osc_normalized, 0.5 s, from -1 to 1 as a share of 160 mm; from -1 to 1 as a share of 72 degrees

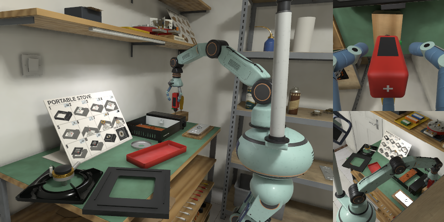R 595 -266 183, 0 -2 -100, 83 -56 1, 67, tips 0 -42 147, 36 21 147, -36 21 147. Base. Camera -70 1167 443, 45 -87 -22, -89 -46 4

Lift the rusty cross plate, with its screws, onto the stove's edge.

[-0.001, 0.002, 0.354, 0.000, 0.000, 0.000, 0.04, 0.000, 0.000, 0.000, 0.000, 0.000, 0.000, 0.000, 0.000, 0.000, 0.000, 0.000, 0.000]
